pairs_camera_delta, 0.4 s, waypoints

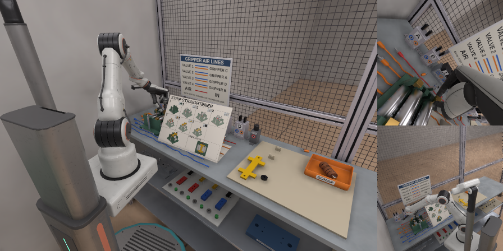R -178 -114 1355, 29 94 19, 67 -34 66, 3, tips 21 50 176, 23 83 178, 10 64 89, -14 61 80, -31 59 73. Base. Camera 640, -2 -89 -45

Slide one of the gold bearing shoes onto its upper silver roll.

position x=+9 y=+0 z=-2 rotation rx=+7.3 ry=-3.9 rz=+6.9 grip=-3 thumb thumb_x=+2 thumb_y=+17 thumb_z=-5 index index_x=+3 index_y=-17 index_z=-6 middle middle_x=+0 middle_y=+0 middle_z=+0 ring ring_x=-1 ring_y=+0 ring_z=+0 little little_x=+1 little_y=+0 little_z=+0 | base forward=+0 left=+0 turn_left=+0.0
